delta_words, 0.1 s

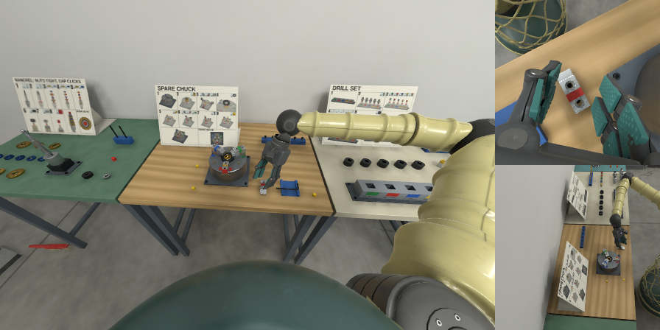R 65 497 421, -31 91 -26, -66 -1 75, 51. Base. Head -15 45. Camera 1425, 0 71 71, 100 0 0

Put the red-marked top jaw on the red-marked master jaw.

R down 3 away 1 tipaway 5 ccw 12 tipright 5 B500500500 E501500
